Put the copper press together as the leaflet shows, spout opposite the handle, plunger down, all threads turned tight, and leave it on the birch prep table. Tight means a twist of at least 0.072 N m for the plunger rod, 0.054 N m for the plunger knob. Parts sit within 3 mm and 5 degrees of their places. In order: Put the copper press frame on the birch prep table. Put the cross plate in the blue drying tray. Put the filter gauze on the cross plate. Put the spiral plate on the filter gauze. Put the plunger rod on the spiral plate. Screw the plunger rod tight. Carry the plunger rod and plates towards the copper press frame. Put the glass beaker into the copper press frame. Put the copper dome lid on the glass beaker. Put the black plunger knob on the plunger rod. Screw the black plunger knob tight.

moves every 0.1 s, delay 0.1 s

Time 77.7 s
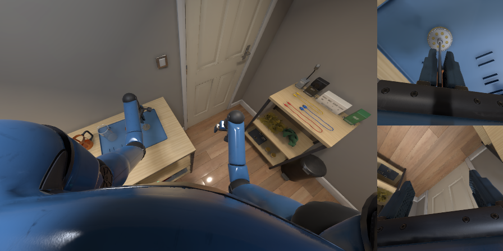C559 R555683348499598520400498507094e557651260 L414696372500600500505500400015e438642296

L500499499500443500500
L501499500500443500500
L500500500500446500485
L500500500500466500500
hold
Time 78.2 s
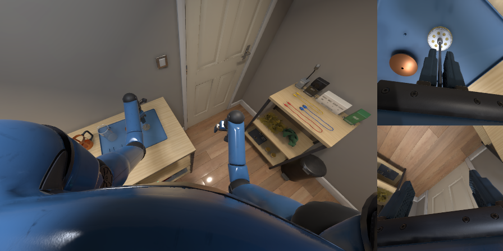C559 R555683348499598520400498507094e557651260 L414696372500600500588500453015e438642296

hold
hold
hold
L500500500500504500500
L500502500500522500500
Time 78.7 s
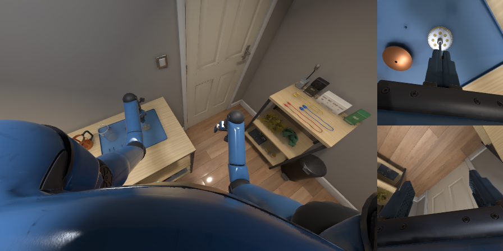C559 R555683348499598520400498507094e557651260 L414696372500600500590500456004e438642296

L500503500500541500500
L500504499500550500500
L500504500500553500500
L500504500500553500500
L500504499500553500500
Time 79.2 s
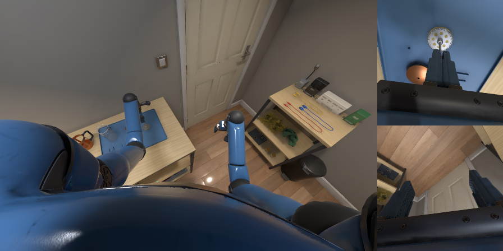C559 R555683348499598521400498507094e557651260 L414696373500600500529500404004e437642296

L500504499500553500500
L500504499500552500500
L500504499500552500500
L500504499500553500500
L500504499500553500500
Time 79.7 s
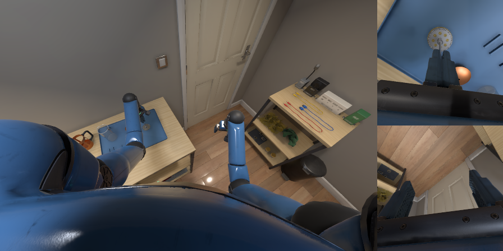C559 R555683348499598521400498507094e557651260 L414696373500600500435500424004e437642296

L500504499500553500500
L500504499500553500500
L500504499500553500500
L500504499500553500500
L500504499500549500500
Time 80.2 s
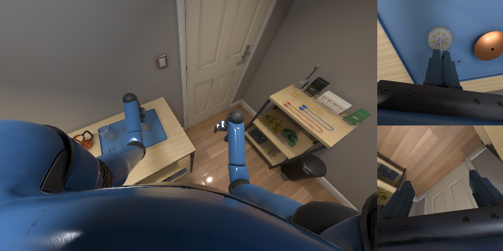C559 R555683348499598521400498507094e557651260 L414696373500600501401500513005e437642296

L500504499500530500500
L500504499499511500500
hold
hold
L500504499500500500511
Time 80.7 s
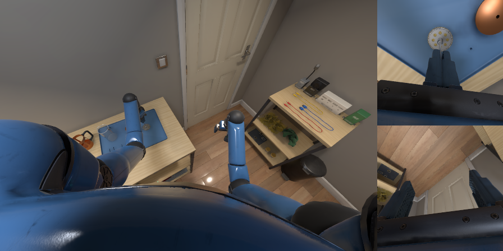C559 R555683348499598521400498507094e557651260 L414696373500600501413500548004e437642296

hold
hold
hold
L499499501501499500500
L501492502507496496500
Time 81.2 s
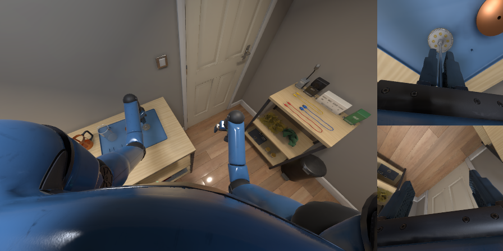C559 R555683348499598520400498507094e557651260 L415697372500600501412500548015e438642295

L502485503514494492500
L501482502517492491500
L501483501518492492500
L500485501518492492500
L499486501517492493485
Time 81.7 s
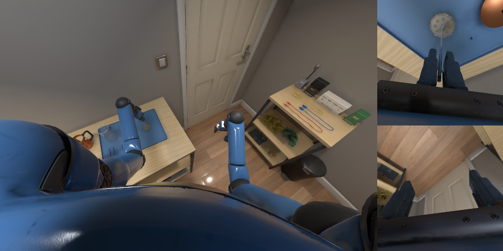C559 R555683348499598520400498507094e557651260 L415689374511595529407500537015e438648282

L500491501511495496500
hold
hold
hold
hold
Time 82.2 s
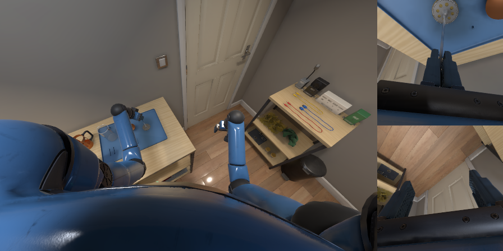C559 R555683348499598520400498507094e557651260 L415686374514590542405500531004e439650278

hold
L500500500
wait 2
L499484499
L496466498500498500500
L488453494499494500500
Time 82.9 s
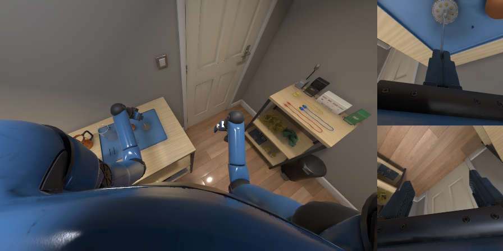C559 R555683348499598520400498507094e557651260 L415681373513590542405500530004e439649279

L479448489497488500500
L468450483497482500500
L459455479497477500500
L452461476499473501500
L447467474501470502500
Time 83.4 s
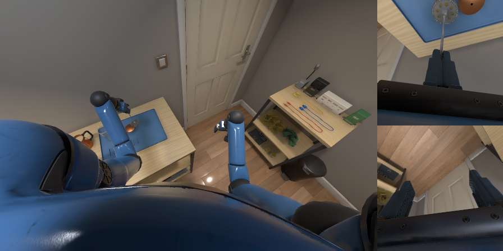C559 R555683348499598520400498507094e557651260 L399655365500591540400500499004e431646284

L446475472502469502500
L447481472502469501500
L452488474501472500500
L459495477500476500500
L469504483500481500500
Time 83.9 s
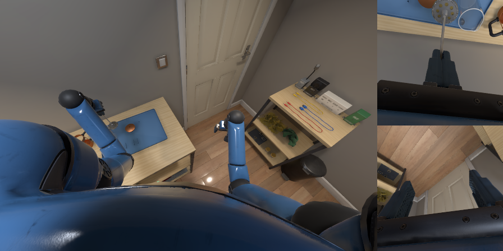C559 R555683348499598520400498507094e557651260 L372645350477590536415500447004e424644283

L477509488501487500500
L487510493501493501500
L496509497
L500505499500499500500
hold
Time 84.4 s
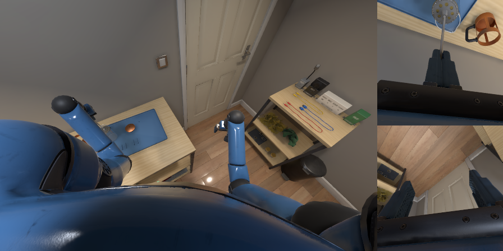C559 R555683348499598520400498507094e557651260 L363649345471590533425500434004e424645280

hold
L499499501
L492500505
L484501509
L480501510
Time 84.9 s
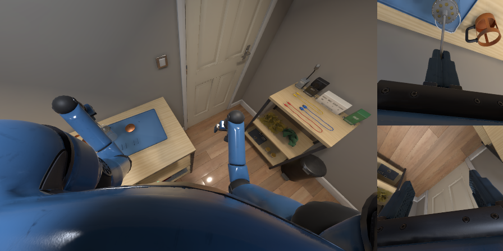C559 R555683348499598520400498507094e557651260 L361649347471590533425500433004e422644282

L481501510
L489500506501500501500
L497500502
L501503499
L502505499
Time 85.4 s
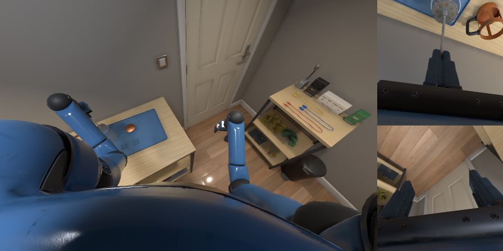C559 R555683348499598520400498507094e557651260 L354650350471590533425500433004e419642284

L501506500
L500507500
L500508500
L500507500
L500505499
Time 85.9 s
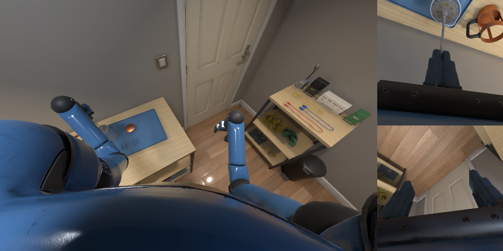C559 R555683348499598520400498507094e557651260 L354654350470589534425501433004e421643282

hold
hold
hold
L500496500
L501489499
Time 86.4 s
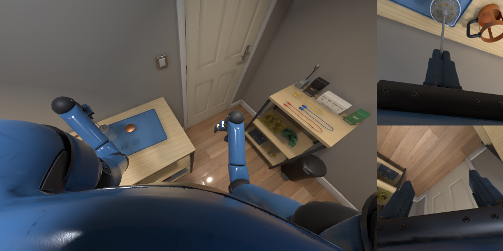C559 R555683348499598521400498507094e557651260 L354654350470589534425501433004e420643283

L507486496
L515490492
L520495489
L520498488
L512499492
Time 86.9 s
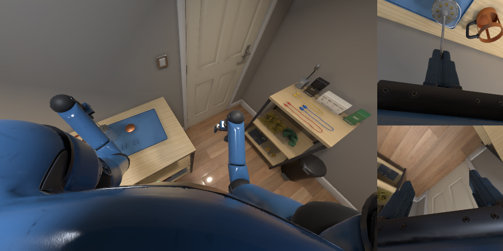C559 R555683348499598520400498507094e557651260 L361649346470589533425500433004e424645281

hold
hold
hold
hold
L501499499
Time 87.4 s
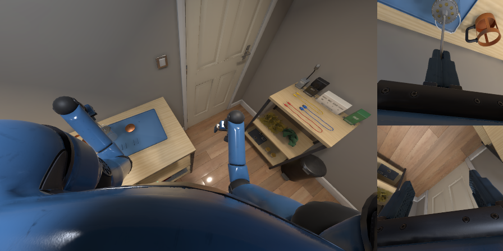C559 R555683348499598520400498507094e557651260 L363649345471590533425500433004e425645280

hold
L498499501
L489500506
L482501509499500500500
L480502510
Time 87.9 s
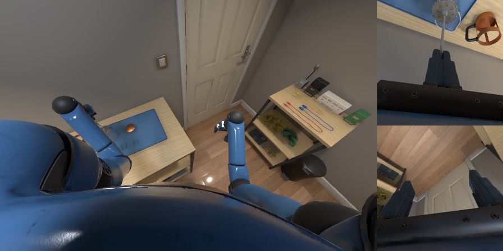C559 R555683348499598521400498507094e557651260 L360649347471590533425500433004e421644282

L484501509
L492500504
L499500500
L502503499
L501506499
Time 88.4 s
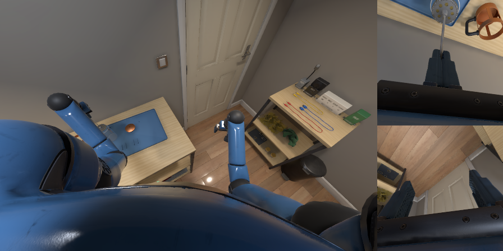C559 R555683348499598520400498507094e557651260 L355650349471590532425500433004e419642284

L500508500
L500508500
L500507500
L500505500
L500506500
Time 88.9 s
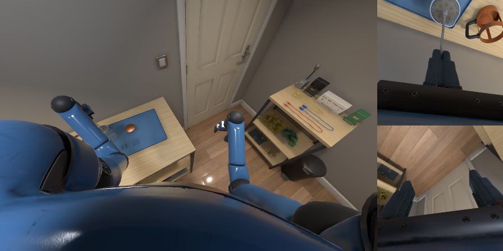C559 R555683348499598521400498507094e557651260 L355654350471590532425500433004e420643283

hold
hold
hold
hold
L500493500
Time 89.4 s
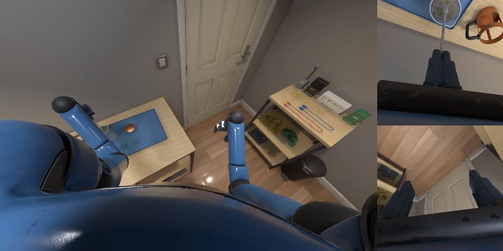C559 R555683348499598520400498507094e557651260 L354655350470590532425499433004e421643283

L502485499
L508484495
L515490492
L519496490
L519498489
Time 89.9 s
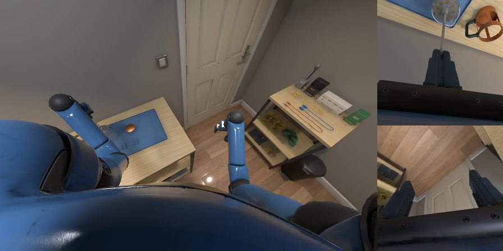C559 R555683348499598520400498507094e557651260 L359649347470590533425500433004e423644282

L512499493
hold
L500500500
hold
hold
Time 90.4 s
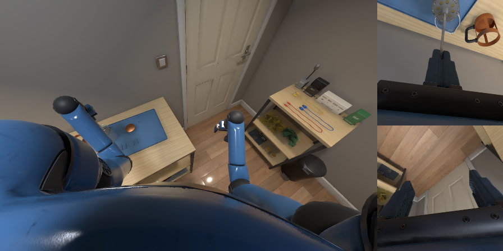C559 R555683348499598520400498507094e557651260 L363649345471590532425500433004e424645280

hold
hold
hold
L493500504499500499500
L486501509497500497500
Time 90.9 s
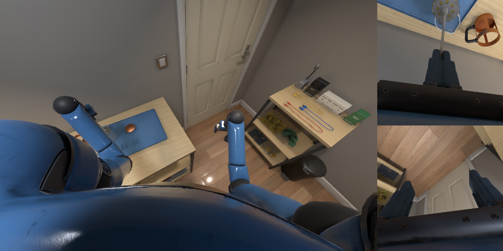C559 R555683348499598520400498507094e557651260 L363649345471590532425500433004e423645281

L483502511497500497500
L483502511497500498500
L484502510497500498500
L486501509498500497500
L492499505
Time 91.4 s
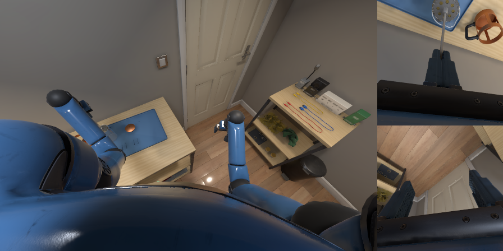C559 R555683348499598520400498507094e557651260 L354651351476593527425500433004e415639288

L498499501
hold
hold
hold
hold
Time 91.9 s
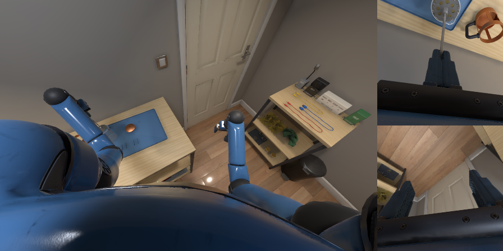C559 R555683348499598520400498507094e557651260 L353651352477594527425501433004e414638289

L500502500
L499505500
L499507500
L500506500
L500503501
L499501502
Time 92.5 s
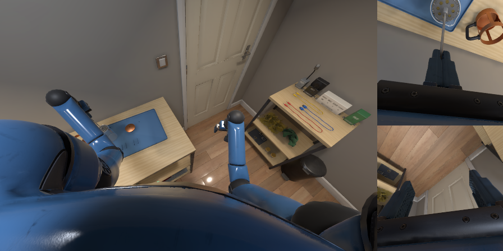C559 R555683348499598520400498507094e557651260 L352654352477594527425501433004e415639288

L498500502
L498500502
L500500500501500501500
L502501498502500502500
L502502497502500502500
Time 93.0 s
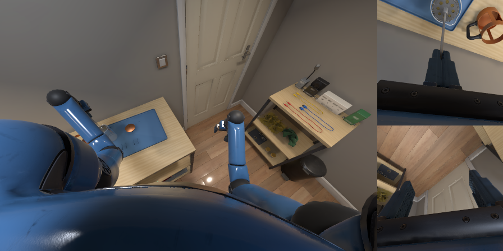C559 R555683348499598520400498507094e557651260 L352654353476593528425500433004e416639287

L502502497502500502500
L502501497502500502500
L503502497502500502500
hold
hold
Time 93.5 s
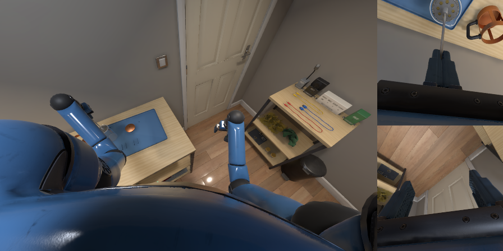C559 R555683348499598520400498507094e557651260 L353656351472591531425500433004e419642285

hold
L500501499501500500500
L502510497503500502500
L504520495504500504500
L504527496
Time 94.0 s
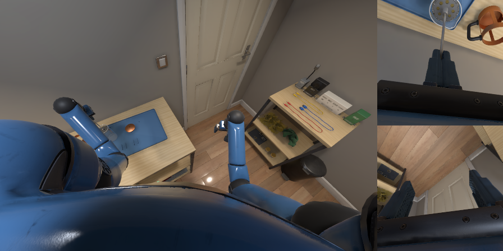C559 R555683348499598520400498507094e557651260 L354660350470589534425500433004e422645281

L502532498
L500534499
L500534500
L500531500
L501528499
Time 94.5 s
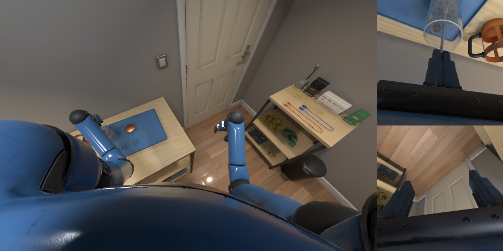C559 R555683348499598520400498507094e557651260 L354679350469589534425500434004e427648276

L501520499
L501513499
L501507499
L500502500
hold
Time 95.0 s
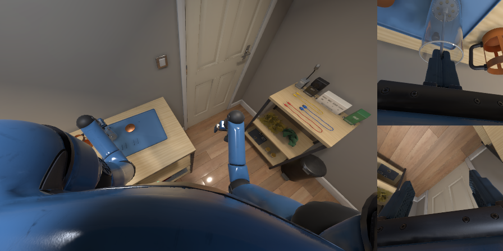C559 R555683348499598521400498507094e557651260 L354685350469588535425500433004e428648275

hold
L500501500500500500511
hold
hold
hold
hold
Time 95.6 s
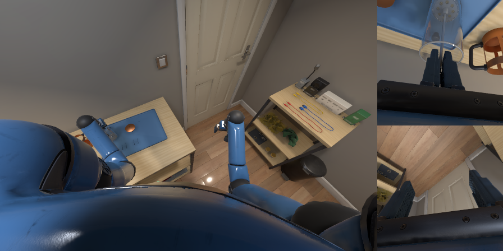C559 R555683348499598520400498507094e557651260 L354685350469588535425500433015e429648275

hold
L500498500
L500488500
L500477500500500500540
L500471500500500500540
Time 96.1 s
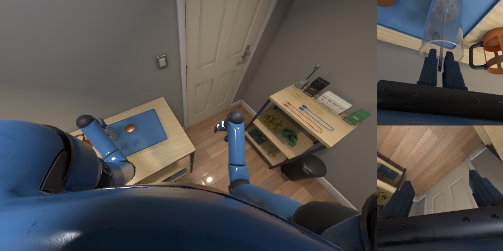C559 R555683348499598520400498507094e557651260 L354682350469588535425500433015e428648275

L500472499499501499540
L501481498493506495540
L502492496487511492540
L503500495483515489540
L504504495483515488531
